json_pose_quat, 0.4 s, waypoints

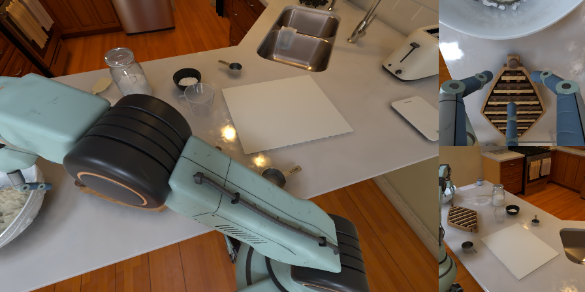R 341 547 166, 1 0 -100, 84 -54 1, 71, tips 0 -44 147, 38 22 147, -38 22 147. Base. Camera 38 191 596, 49 -15 -86, -30 -96 0
{"arm": {"position": [0.341, 0.547, 0.166], "rotation": [0.003, 0.877, 0.480, 0.003], "gripper": 0.071, "thumb": [0.000, -0.044, 0.147], "index": [0.038, 0.022, 0.147], "middle": [-0.038, 0.022, 0.147]}, "base": [0.000, 0.000, 0.000]}

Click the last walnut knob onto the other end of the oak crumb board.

{"arm": {"position": [0.322, 0.515, 0.182], "rotation": [0.004, 0.877, 0.480, 0.002], "gripper": 0.095, "thumb": [0.000, -0.056, 0.146], "index": [0.049, 0.028, 0.147], "middle": [-0.048, 0.028, 0.147]}}
